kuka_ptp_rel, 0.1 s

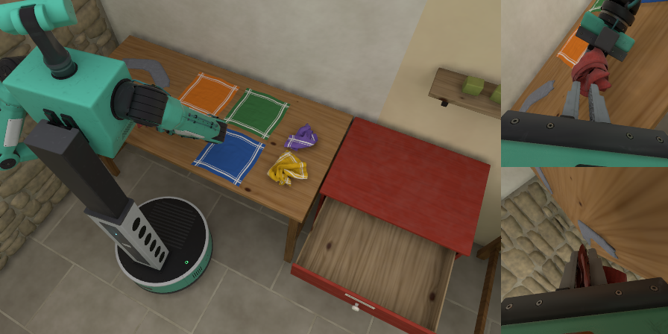R joints 31 18 -93 72 -127 -14 -82, 439 118 886, 35 88 -32, -48 -13 -87, 13. L joints -36 24 -20 108 150 -3 164, 335 155 946, 81 -46 -36, -55 -39 -74, 14. Torso joints 939. Base. Camera -537 -849 2385, 48 20 -85, 34 -94 -4

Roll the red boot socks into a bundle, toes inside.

R: GRIP(10.0)
L: PTP_REL {A1 0.43, A2 0.83, A3 -0.38, A4 -0.34, A5 -0.43, A6 -0.80, A7 -0.43}
L: GRIP(16.6)
